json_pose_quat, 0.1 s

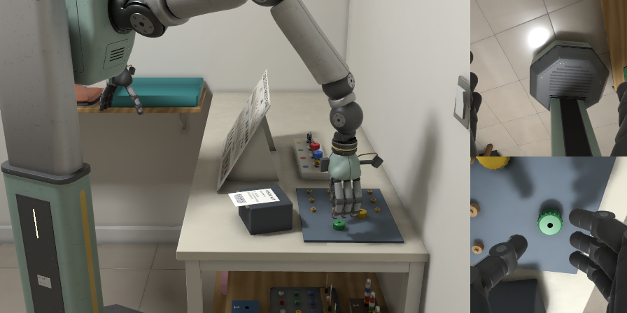R 104 -735 69, 0 0 -100, -80 -60 0, 39, tips 0 -29 145, 23 27 146, 0 28 146, -23 27 146. L 453 171 112, 0 0 -100, 0 -100 0, 126, tips 0 76 145, 23 -74 147, 0 -74 147, -23 -74 147. Base. Camera -1171 -1075 721, 83 41 -37, 44 -90 -1
{"right": {"position": [0.104, -0.735, 0.069], "rotation": [0.001, -0.894, 0.449, 0.001], "gripper": 0.039, "thumb": [0.000, -0.029, 0.145], "index": [0.023, 0.027, 0.146], "middle": [0.000, 0.028, 0.146], "ring": [-0.023, 0.027, 0.146]}, "left": {"position": [0.453, 0.171, 0.112], "rotation": [0.000, -1.000, 0.000, 0.001], "gripper": 0.126, "thumb": [0.000, 0.076, 0.145], "index": [0.023, -0.074, 0.147], "middle": [0.000, -0.074, 0.147], "ring": [-0.023, -0.074, 0.147]}, "base": [0.000, 0.000, 0.000]}

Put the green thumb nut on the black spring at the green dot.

{"right": {"position": [0.103, -0.735, 0.058], "rotation": [-0.001, -0.897, 0.443, 0.002], "middle": [0.000, 0.027, 0.146]}, "left": {"position": [0.453, 0.170, 0.112]}}
